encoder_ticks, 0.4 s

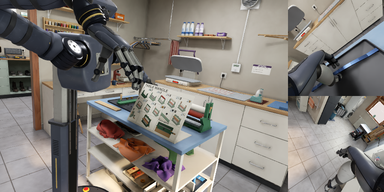R joints 40 119 -26 120 108 -58 17, 392 -444 416, 0 0 -100, 100 0 0, 96, tips 15 -12 123, 21 106 124, 4 106 125, -13 107 122, -28 104 102. L joints 92 99 -140 66 56 -14 71, 259 819 42, 3 6 -100, -49 -87 -7, 25, tips 15 -27 125, 23 -67 125, 6 -66 125, -10 -40 66, -22 -39 60. Torso joints 812. Base. Camera 579 -872 499, -24 94 -24, 96 27 10
2508,3404,1751,3408,3276,1386,2237,96,15,-12,123,21,106,124,4,106,125,-13,107,122,-28,104,102,3093,3177,456,2800,2681,1887,2857,25,15,-27,125,23,-67,125,6,-66,125,-10,-40,66,-22,-39,60,812,0,0,2048

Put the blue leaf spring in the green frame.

2509,3404,1749,3409,3275,1387,2237,96,15,-12,123,21,106,124,4,106,125,-13,107,122,-28,104,102,3078,3150,421,2784,2632,1917,2949,25,15,-27,125,23,-66,126,6,-66,125,-10,-40,66,-21,-39,59,812,0,0,2048
